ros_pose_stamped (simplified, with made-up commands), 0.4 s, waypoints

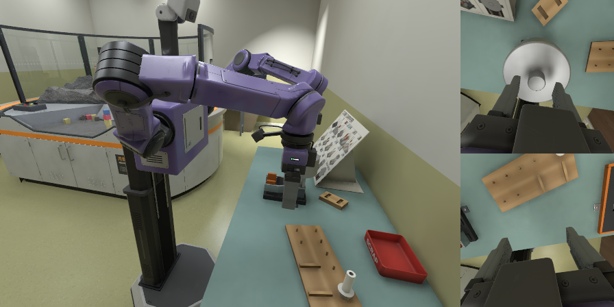R 500 -299 212, 0 0 -100, 0 -100 0, 94. L 546 21 226, 0 0 -100, 0 -100 0, 56. Base. Camera 466 -782 507, -22 89 -40, 97 24 2
right_pose: {position: {x: 0.4996, y: -0.2995, z: 0.2116}, orientation: {x: 1.000, y: -0.001, z: 0.001, w: 0.000}}
right_gripper: {position: 0.0940}
left_pose: {position: {x: 0.5464, y: 0.0208, z: 0.2261}, orientation: {x: 1.000, y: 0.000, z: -0.002, w: 0.001}}
left_gripper: {position: 0.0560}
base: {forward: 0.0000, left: 0.0000, turn_left: 0.000}

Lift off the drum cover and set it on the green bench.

right_pose: {position: {x: 0.4979, y: -0.2994, z: 0.2125}, orientation: {x: 1.000, y: -0.001, z: 0.002, w: 0.000}}
left_pose: {position: {x: 0.5453, y: 0.0208, z: 0.1980}, orientation: {x: 1.000, y: 0.000, z: 0.000, w: 0.000}}
